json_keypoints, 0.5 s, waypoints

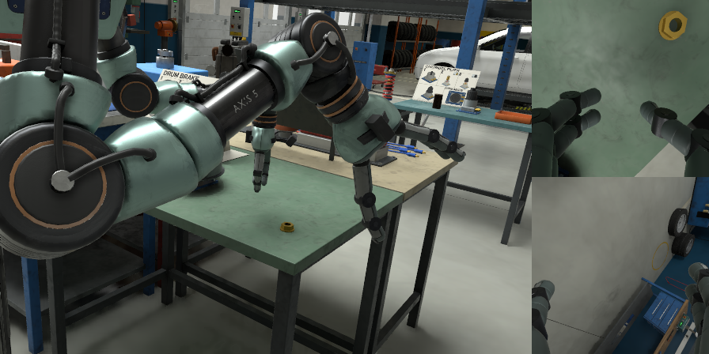R 460 -330 291, 69 -16 -71, 72 7 69, 126, tips 0 -75 145, 12 74 146, -12 74 147. L 507 270 91, -1 1 -100, -48 -88 0, 38, tips 0 28 145, 12 -27 147, -12 -27 146. Base. Camera 26 -798 490, 40 86 -31, 91 -40 8
{"right": {"points": [377.3, -310.6, 375.7, 406.9, -334.9, 240.5, 512.6, -324.9, 340.9], "thumb": [0.0, -75.1, 145.4], "index": [11.5, 74.0, 146.4], "middle": [-11.5, 73.9, 147.0]}, "left": {"points": [508.4, 269.7, 211.5, 493.4, 244.9, 91.4, 521.5, 295.8, 91.5], "thumb": [0.0, 28.2, 145.1], "index": [11.5, -26.8, 146.9], "middle": [-11.5, -27.2, 146.5]}, "base": [0.0, 0.0, 0.000]}

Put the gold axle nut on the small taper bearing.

{"right": {"points": [377.4, -310.9, 375.6, 407.0, -335.1, 240.4, 512.8, -325.1, 340.7], "thumb": [0.0, -75.2, 145.4], "index": [11.5, 74.5, 146.4], "middle": [-11.5, 73.5, 147.2]}, "left": {"points": [549.1, 168.7, 174.5, 534.8, 142.9, 54.5, 563.1, 194.1, 54.4], "thumb": [0.0, 28.5, 145.2], "index": [11.5, -27.1, 146.9], "middle": [-11.5, -27.0, 146.7]}, "base": [0.0, 0.1, 0.000]}
